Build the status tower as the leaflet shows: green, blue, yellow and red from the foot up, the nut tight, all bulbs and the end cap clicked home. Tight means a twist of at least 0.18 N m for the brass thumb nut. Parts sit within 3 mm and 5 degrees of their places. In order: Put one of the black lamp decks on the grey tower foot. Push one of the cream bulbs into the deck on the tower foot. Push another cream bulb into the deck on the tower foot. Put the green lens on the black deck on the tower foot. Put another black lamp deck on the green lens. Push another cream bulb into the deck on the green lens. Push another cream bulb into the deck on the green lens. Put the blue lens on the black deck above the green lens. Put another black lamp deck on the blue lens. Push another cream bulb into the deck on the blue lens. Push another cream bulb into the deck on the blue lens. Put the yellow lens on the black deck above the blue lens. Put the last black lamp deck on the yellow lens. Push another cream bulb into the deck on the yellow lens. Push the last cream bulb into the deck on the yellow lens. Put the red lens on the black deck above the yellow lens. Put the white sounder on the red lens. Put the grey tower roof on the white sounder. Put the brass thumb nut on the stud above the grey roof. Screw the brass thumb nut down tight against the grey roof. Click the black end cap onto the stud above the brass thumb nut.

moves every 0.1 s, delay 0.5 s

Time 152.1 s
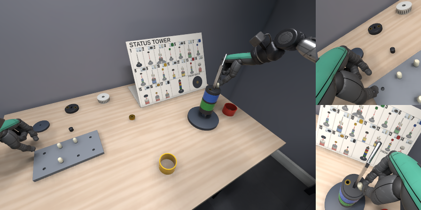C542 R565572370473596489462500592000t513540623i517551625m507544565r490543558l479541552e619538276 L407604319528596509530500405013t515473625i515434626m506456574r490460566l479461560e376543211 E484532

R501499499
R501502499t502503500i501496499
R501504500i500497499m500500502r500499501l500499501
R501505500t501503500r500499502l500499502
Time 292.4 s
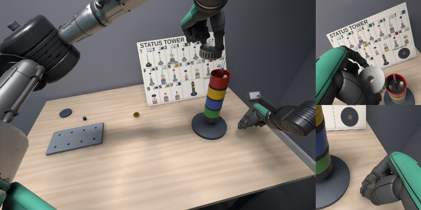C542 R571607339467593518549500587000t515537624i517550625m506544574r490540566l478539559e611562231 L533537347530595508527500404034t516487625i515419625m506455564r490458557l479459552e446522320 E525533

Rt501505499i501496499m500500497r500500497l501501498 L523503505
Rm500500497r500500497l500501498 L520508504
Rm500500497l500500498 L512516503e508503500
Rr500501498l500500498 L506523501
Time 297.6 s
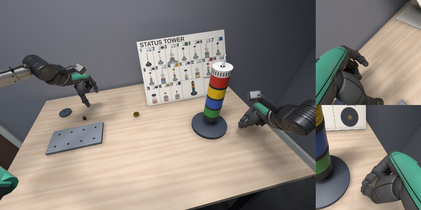C542 R571607339467593518549500587000t515539624i517551625m506544568r490541561l479540555e611562231 L424590371509600500491501400049t515497625i515410625m506457574r490460566l479461559e380530271 E525533

L448518511500505504500
L456515509501504504500
L468510506501503503500
L481506503
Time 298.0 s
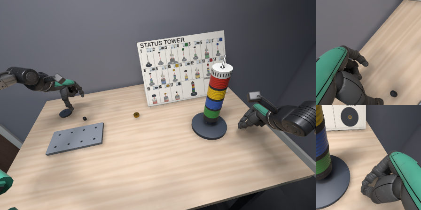C542 R571607339467593518549500587000t515539624i517551625m506544568r490541561l479540555e611562231 L403598376506600500484501401049t515497625i515410625m506457574r490460566l479461559e380531272 E525533

hold
L499500500500500501500
hold
hold
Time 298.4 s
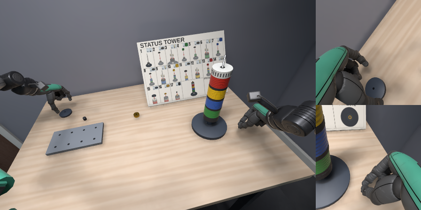C542 R571607339467593518549500587000t515539623i517551625m506544568r490541561l479540555e611562231 L383605381502600500477500403049t515497625i515410625m506457574r490460566l479461559e383534278 E525533

L500503500
L501507501
L502513501
L502517500
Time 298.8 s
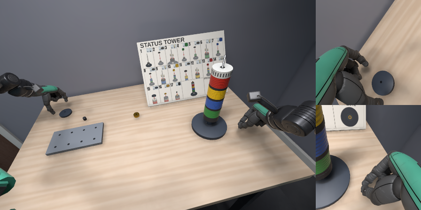C542 R571607339467593518549500587000t515539623i517551625m506544568r490541561l479540555e611562231 L378607382500600500476500403049t515497625i515410625m506457574r490460566l479461559e384535280 E525533

L501519499
L501518500t500498500i500503500
L500515500t500496500i500505500
L500510500i500505500
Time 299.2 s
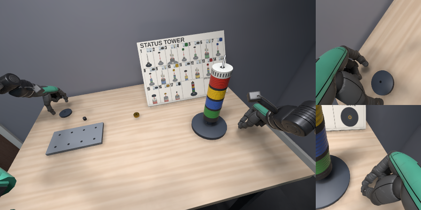C542 R571607339467593518549500587000t515539623i517551625m506544568r490541561l479540555e611562231 L378608382500600500476500403049t515497625i515410625m506457574r490460566l479461559e384535281 E525533

L500505500t500496500i500505500
Lt500497500i500505500
Lt500497500i500505500
Lt500497500i500505500
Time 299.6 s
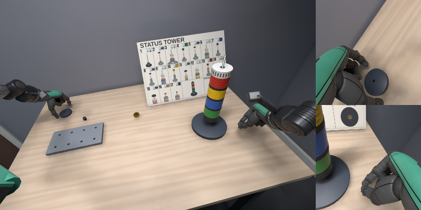C542 R571607339467593518549500587000t515539623i517551625m506544568r490541561l479540555e611562231 L379615382500600500476500403048t515497625i515410625m506457574r490460566l479461559e386536283 E525533

Lt500496500i500505500
Li500505500
Lt500496500i500505500
Lt500496500i500505500
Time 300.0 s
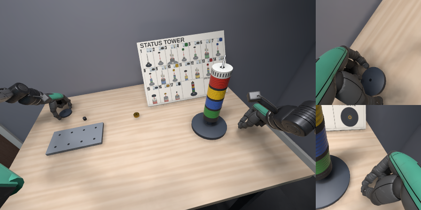C542 R571607339467593518549500587000t515539623i517551625m506544568r490541561l479540555e611562231 L379618382500600500476500403042t515493625i515416625m506457574r490460566l479461559e386537284 E525533

Li500505500
Lt500498500i501503500
Lt500493499i501507499m500500498r500500498l500500498
L500498499m500500497r500500497
L500493499t500492499i501508499m500500497l501500497
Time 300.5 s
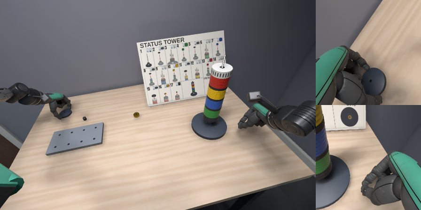C542 R571607339467593518549500587000t515539623i517551625m506544568r490541561l479540555e611562231 L379618383500600501476501403036t515490625i515421625m506457574r490460566l479461559e386537284 E525533

L502483500t500492500m500500497r500500497
L507473499m500500497r500500497l501499498
L518468497m500500497l500500498
L530469495m500500497r500500497l500500498
L542472493
L550474492500500499500m500500497r500499498l500499498e493496485
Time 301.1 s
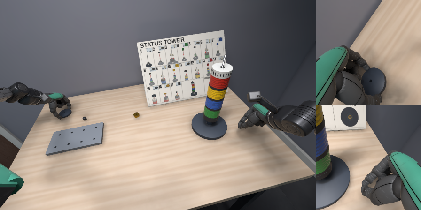C542 R571607339467593518549500587000t515539623i517551625m506544568r490541561l479540555e611562231 L379617382500600500476500403035t515489624i515422625m506457571r490460563l479461557e386537283 E525533

L554475491e495498488
L555475491e497500492
L555475490t501492500m500499499r500499499l500499499
L555476490499501499500
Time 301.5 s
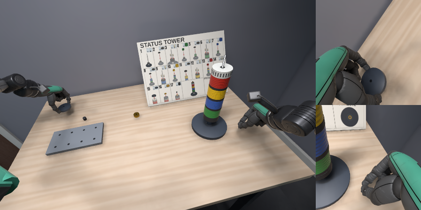C542 R571607339467593518549500587000t515539623i517551625m506544568r490541561l479540555e611562231 L385606381500600500476500403034t515489624i515422625m506457568r490460561l479460555e383534278 E525533

L556476490
L556476491
L555476490
L555475490
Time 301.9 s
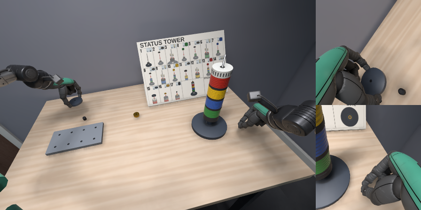C542 R571607339467593518549500587000t515539623i517551625m506544568r490541561l479540555e611562231 L405596377500600501476501403034t515489624i515422625m506457565r490459559l479460553e381532273 E525533

L555475490
L555475491
L555476491
L555476490
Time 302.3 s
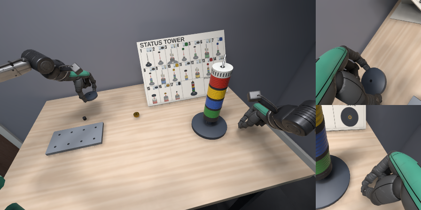C542 R571607339467593518549500587000t515539623i517551625m506544568r490541561l479540555e611562231 L427586373500600500475500403035t516489625i515422625m506456564r490458558l478459552e381532275 E525533

L555476490
L555475490
L555475490e530496534
L555475490e533493533
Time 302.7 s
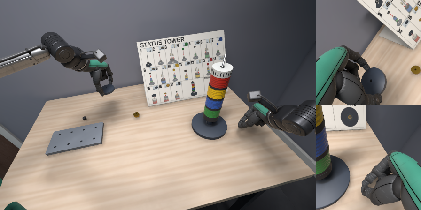C542 R571607339467593518549500587000t515539623i517551625m506544568r490541561l479540555e611562231 L449576369500600500476500403035t516489625i515422625m506456564r490458558l478459552e385532282 E525533

L554475490e537491532
L554476490
L554476490
L555475490
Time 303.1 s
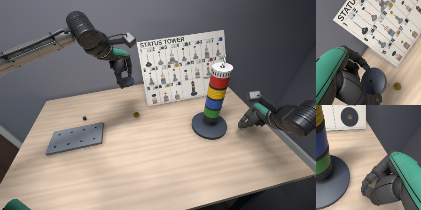C542 R571607339467593518549500587000t515539623i517551625m506544568r490541561l479540555e611562231 L470566365500600500476500403035t516489625i515422625m506456564r490458558l478459552e394534295 E525533

L555476490
L555475490e549483517
L553476490
L550477490
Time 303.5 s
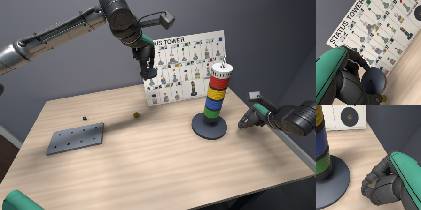C542 R571607339467593518549500587000t515539623i517551625m506544568r490541561l479540555e611562231 L492557361500600500476500403035t516489625i515422625m506456564r490458558l478459552e408531308 E525533

L543481491501500499500
L531485494
Ri500496499 L518491497
hold
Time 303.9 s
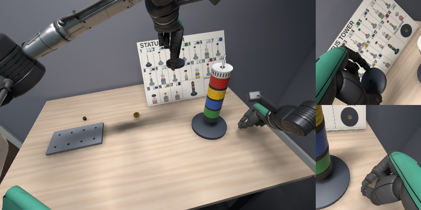C542 R571607339467593518549500587000t515539623i517551625m506544568r490541561l479540555e611562231 L514547357500600500475499403035t516489625i515422625m506456564r490458558l478459552e428526317 E525533

Rt501504500 L501499500
hold
hold
Ri501497499 L504500498
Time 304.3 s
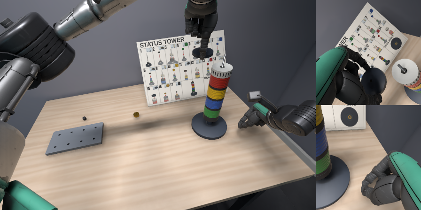C542 R571607339467593518549500587000t515539623i517551625m506544568r490541561l479540555e611562231 L531539354500600500475500403035t516489625i515422625m506456564r490458558l478459552e445520320 E525533

L509500497
L518500496
L524500495
L525501494
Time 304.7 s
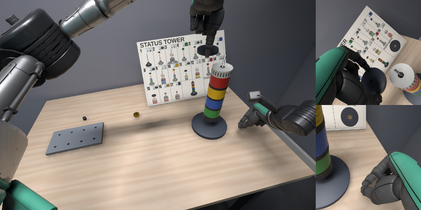C542 R571607339467593518549500587000t515539624i517550625m506544568r490541561l479540555e611562231 L533538354500600500476500403035t516489625i515422625m506456564r490458558l478459552e447520320 E525533

L520503495e518495498
L513505497
L506507498
Ri500497499 L502506499
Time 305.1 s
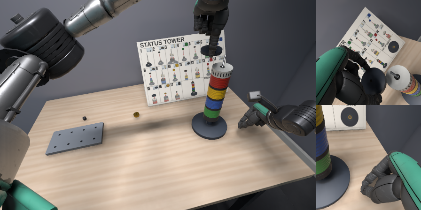C542 R571607339467593518549500587000t515539624i517551625m506544568r490541561l479540555e611562231 L537539353500600500475500403035t516489625i515422625m506456564r490458558l478459552e450520320 E525533

L500505500
hold
hold
Ri501497499
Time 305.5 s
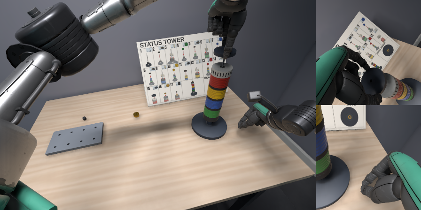C542 R571607339467593518549500587000t515539624i517551625m506544568r490541561l479540555e611562231 L545540351500600500476500403035t516489625i515422625m506456564r490458558l478459552e457518319 E525533

Rt500503499
hold
L500501500
L500503500
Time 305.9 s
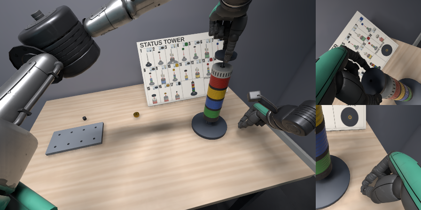C542 R571607339467593518549500587000t515539624i517551625m506544568r490541561l479540555e611562231 L545542351500600500475500403035t516489625i515422625m506456564r490458558l478459552e458519319 E525533

L500507499
L500511499
L500513499
L500513500
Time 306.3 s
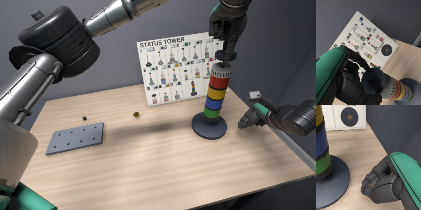C542 R571607339467593518549500587000t515540624i518551626m506544568r490541561l479540555e611562231 L545542351500600500475500403035t516489625i515422625m506456564r490458558l478459552e457519319 E525533

L500511500
L500508500
L500504499t500496500i500504500
Lt500499500i500500501
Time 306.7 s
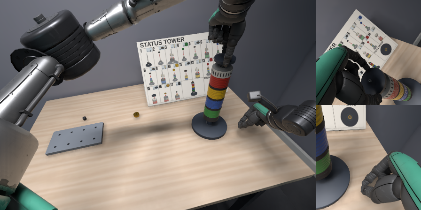C542 R571607339467593518549500587000t515540624i518551626m506544568r490541561l479540555e611562231 L546545351500600500476500403035t516489625i515422625m506456564r490458558l478459552e457521319 E525533

L500501500t500501500i500499500
L500501500t500502500i500499500
Lt500503500i500498499
L499501500t500503500i500497500
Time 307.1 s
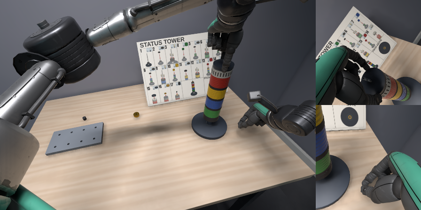C542 R571607339467593518549500587000t515540624i518551626m506544568r490541561l479540555e611562231 L546549351500600500476500403035t516489625i515422625m506456564r490458558l478459552e456523320 E525533

L499497500t500508500i500490500m500501504r500500502l500501502
L499490500t500505500m500500506
L498479500m500501507r500501506l501502505
L496469500m500500506
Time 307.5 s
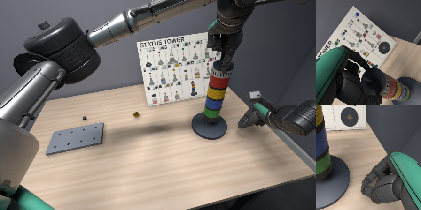C542 R571607339467593518549500587000t515540624i518551626m506544568r490541561l479540555e611562231 L546550351500600500476500403037t515490625i515420625m506456564r490458558l478459552e456523320 E525533

L491470502t500496500i500506500m500500504r500501506l501501505
L484482504500501500500t500490500i500512500l500500503
L474503507500503501500i500512500m500500501e474503502
Re501497501 L464523509500504500500t500491500i500505500e460513502
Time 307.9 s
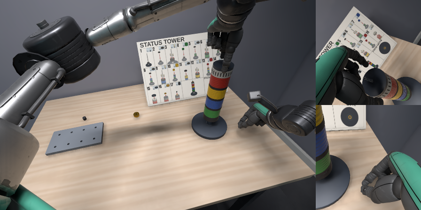C542 R571607339467593518549500587000t515540624i518551626m506544568r490541561l479540555e611562231 L545548351500600500476500403048t515497625i515411625m506456569r490458560l478460554e456523320 E525533

L458536510499504500500t499493500i500505500e453521501
L456541511499504500500t500499500i501505500r500500499l500500499e451523497
L457542511499504500500t500502500i500502500l501500500e452522493
L457541511500504500500t500498500i500501500l501500500
